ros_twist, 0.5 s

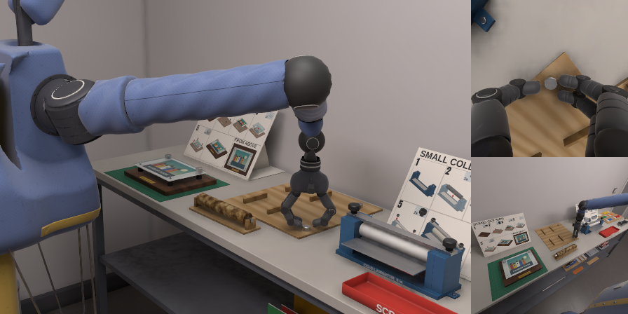R 684 -462 20, -1 0 -100, -67 74 1, 28, tips 0 -26 158, 15 25 160, -15 25 161. Camera -678 -1639 766, 64 71 -29, 74 -67 1

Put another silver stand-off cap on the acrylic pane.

twist: {linear: {x: -0.002, y: 0.001, z: -0.003}, angular: {x: 0.00, y: 0.00, z: 0.00}}
gripper: {position: 0.019}
thumb: {thumb_x: 0.000, thumb_y: 0.010, thumb_z: 0.000}
index: {index_x: 0.000, index_y: -0.010, index_z: 0.000}
middle: {middle_x: 0.000, middle_y: -0.013, middle_z: -0.002}
